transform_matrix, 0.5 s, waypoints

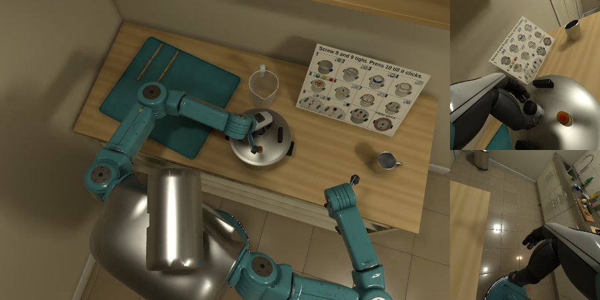R 330 -382 237, 14 27 -95, -41 -86 -30, 66, tips 15 7 124, 21 88 125, 4 88 125. L 483 -24 215, 0 1 -100, -96 29 0, 41, tips 15 -19 124, 24 -75 126, 6 -74 126. Base. Camera 60 -190 1395, 23 19 -95, 51 -86 -5
right matrix: 0.901 -0.411 0.136 0.330 -0.433 -0.860 0.269 -0.382 0.007 -0.301 -0.953 0.237; gripper: 0.066; thumb: 0.015 0.007 0.124; index: 0.021 0.088 0.125; middle: 0.004 0.088 0.125
left matrix: -0.293 -0.956 -0.001 0.483 -0.956 0.293 0.008 -0.024 -0.008 0.004 -1.000 0.215; gripper: 0.041; thumb: 0.015 -0.019 0.124; index: 0.024 -0.075 0.126; middle: 0.006 -0.074 0.126
base: 0.000 0.000 0.000

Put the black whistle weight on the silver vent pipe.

right matrix: 0.902 -0.411 0.136 0.330 -0.433 -0.860 0.269 -0.382 0.007 -0.301 -0.953 0.237; gripper: 0.067; thumb: 0.014 0.006 0.124; index: 0.021 0.087 0.125
left matrix: -0.298 -0.955 0.005 0.485 -0.955 0.298 0.002 -0.023 -0.003 -0.005 -1.000 0.229; gripper: 0.040; middle: 0.006 -0.074 0.125
